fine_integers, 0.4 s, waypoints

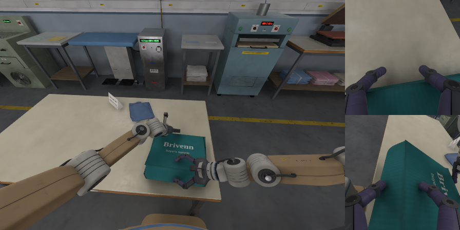R 316 -2 126, 21 79 -57, 96 -6 27, 61, tips 0 -40 146, 0 38 147. L 573 40 61, 57 -26 -78, -19 -97 18, 61, tips 0 39 146, 0 -39 147. Base. Camera 98 4 677, 70 4 -71, 6 -100 0
31642,-202,12627,-16676,-18096,-11310,6144,0,-3955,14589,0,3849,14712,57289,3983,6141,27604,-1867,9070,6132,0,3921,14589,0,-3871,14670,0,0,0

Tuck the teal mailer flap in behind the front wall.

32590,-283,12127,-16485,-18498,-11962,6128,0,-3918,14590,0,3784,14639,57290,3918,6129,27608,-1985,9138,6180,0,3942,14591,0,-3910,14673,-2,-55,-1
